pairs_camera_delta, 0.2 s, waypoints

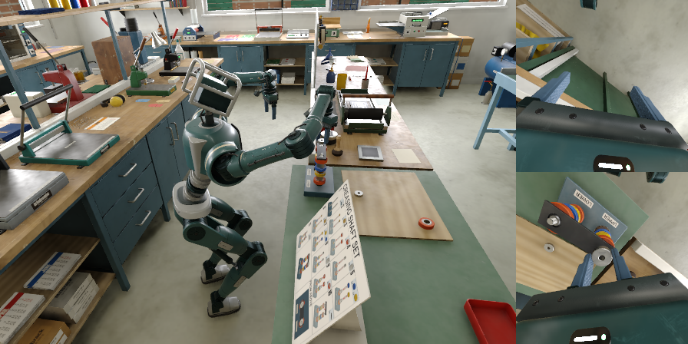R 282 -144 1326, 4 84 54, -63 -40 67, 34. L 70 -333 1714, 4 84 54, -31 -50 81, 110. Base. Camera 807, -4 -84 -54

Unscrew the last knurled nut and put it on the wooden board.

R: position x=+14 y=-11 z=-10 rotation rx=+0.2 ry=+4.2 rz=+2.7 grip=-12 | L: position x=+0 y=+0 z=+0 | base forward=+0 left=+0 turn_left=+0.0
